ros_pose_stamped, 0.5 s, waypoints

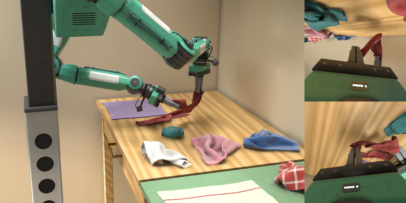R 582 91 288, -2 -1 -100, -80 -60 2, 3. L 456 24 245, 83 -37 -41, 47 87 14, 2. Base. Camera -136 -1748 846, 25 92 -30, 97 -26 0
right_pose: {position: {x: 0.5820, y: 0.0915, z: 0.2885}, orientation: {x: 0.894, y: -0.448, z: -0.004, w: 0.009}}
right_gripper: {position: 0.0035}
left_pose: {position: {x: 0.4558, y: 0.0236, z: 0.2452}, orientation: {x: 0.241, y: 0.806, z: -0.071, w: 0.536}}
left_gripper: {position: 0.0025}
base: {forward: 0.0000, left: 0.0000, turn_left: 0.000}

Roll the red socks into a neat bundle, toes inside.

right_pose: {position: {x: 0.5894, y: 0.0998, z: 0.3235}, orientation: {x: 0.958, y: -0.286, z: -0.005, w: 0.007}}
right_gripper: {position: 0.0042}
left_pose: {position: {x: 0.4641, y: 0.0234, z: 0.2472}, orientation: {x: 0.238, y: 0.807, z: -0.076, w: 0.534}}
left_gripper: {position: 0.0000}
base: {forward: 0.0000, left: 0.0002, turn_left: 0.000}
